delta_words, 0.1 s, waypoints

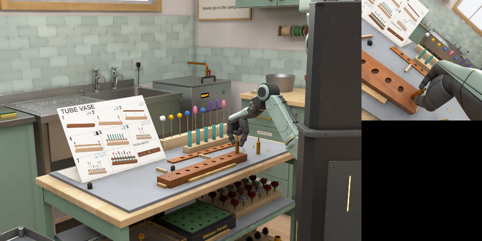R 233 498 1801, -4 100 4, -70 -5 71, 9, tips 19 36 149, 21 77 150, 8 53 89, -13 48 80. Base. Camera 592, 0 22 98, 100 1 0

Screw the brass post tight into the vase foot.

R left 1 near 1 close 7t500505500i500496500m500500500r500500500 B500500500
